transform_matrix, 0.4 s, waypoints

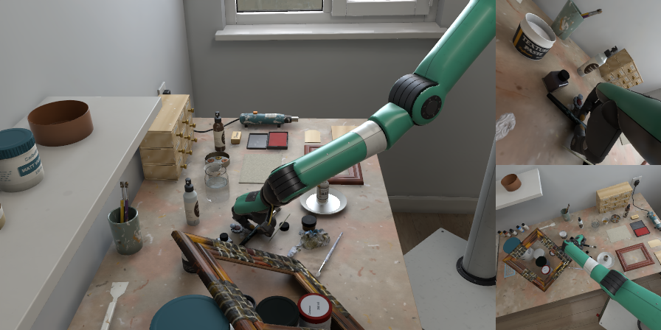R 672 -293 2, -31 -9 -95, 28 -96 0, 1, tips 24 41 132, 27 72 134, 8 54 90. Camera 1315 502 834, -53 -67 -52, -77 63 -4
matrix: 0.910 0.275 -0.309 0.672 0.260 -0.961 -0.090 -0.293 -0.321 0.002 -0.947 0.002; gripper: 0.001; thumb: 0.024 0.041 0.132; index: 0.027 0.072 0.134; middle: 0.008 0.054 0.090

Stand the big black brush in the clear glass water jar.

matrix: 0.923 0.276 -0.267 0.672 0.265 -0.961 -0.078 -0.297 -0.278 0.001 -0.961 0.046; gripper: 0.000; thumb: 0.025 0.051 0.129; index: 0.029 0.063 0.131; middle: 0.008 0.054 0.084
